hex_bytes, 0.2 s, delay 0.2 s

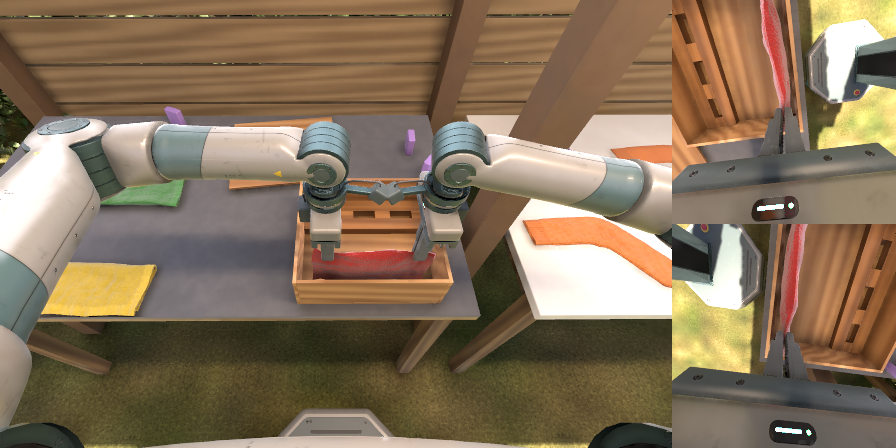R 168 577 341, 0 100 -1, 0 1 100, 4. L -17 576 341, 0 100 -1, 0 -1 -100, 4. Base. Head 0 54. Camera 756, 0 81 58, 100 0 0

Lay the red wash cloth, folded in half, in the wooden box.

804835883800800800FFF7FD7C6890800800800FAD800800800800800
